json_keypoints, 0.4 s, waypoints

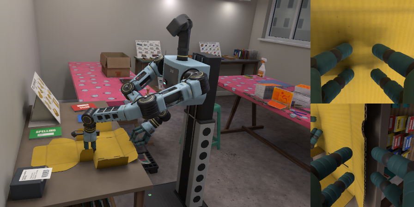R 323 53 47, 74 -1 -67, -67 0 -74, 22, tips 18 -19 131, 19 19 131, -19 19 131, -19 -18 131. L 572 33 23, 1 -26 -96, -1 -97 26, 23, tips 19 19 131, 19 -20 131, -19 -19 131, -19 19 131. Base. Camera 703 1252 729, -36 -87 -34, -93 36 6
{"right": {"points": [233.3, 54.4, 126.8, 336.5, 53.4, 62.1, 308.6, 53.4, 31.0], "thumb": [18.5, -19.2, 131.4], "index": [18.6, 18.8, 130.9], "middle": [-18.6, 18.9, 131.0], "ring": [-18.6, -18.4, 130.9]}, "left": {"points": [570.6, 64.9, 138.4, 571.7, 12.9, 28.2, 572.0, 53.9, 17.0], "thumb": [18.6, 19.2, 130.9], "index": [18.6, -19.5, 131.2], "middle": [-18.6, -18.5, 131.0], "ring": [-18.6, 19.2, 131.1]}, "base": [0.0, 0.0, 0.000]}

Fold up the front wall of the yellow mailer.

{"right": {"points": [237.8, 54.3, 115.1, 342.0, 53.3, 51.8, 314.0, 53.3, 20.0], "thumb": [18.5, -19.5, 131.5], "index": [18.6, 19.1, 131.0], "middle": [-18.6, 19.2, 131.1], "ring": [-18.6, -18.8, 131.0]}, "left": {"points": [570.4, 66.9, 125.3, 570.2, 9.7, 16.7, 570.7, 58.8, 2.9], "thumb": [18.6, 19.3, 130.3], "index": [18.6, -27.5, 134.2], "middle": [-18.6, -39.5, 134.0], "ring": [-18.6, 19.4, 131.4]}, "base": [0.0, 0.1, 0.000]}
